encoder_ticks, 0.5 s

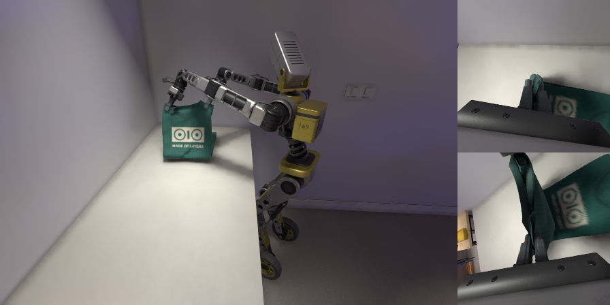R joints 94 7 -73 83 87 -72 54, 466 143 289, 20 56 -80, 45 -78 -43, 7. L joints 107 6 -117 32 83 -94 -136, 650 262 274, 19 56 -80, 45 -78 -44, 7. Torso joints 386. Base. Camera -279 1076 685, 46 -73 -50, -84 -54 2
3117,2123,1222,2997,3042,1232,2661,7,3271,2121,717,2415,2996,982,501,7,386,0,0,2048

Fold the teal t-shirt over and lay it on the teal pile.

3117,2115,1223,2986,3043,1233,2651,6,3273,2132,718,2426,2993,984,504,5,386,-2,0,2040
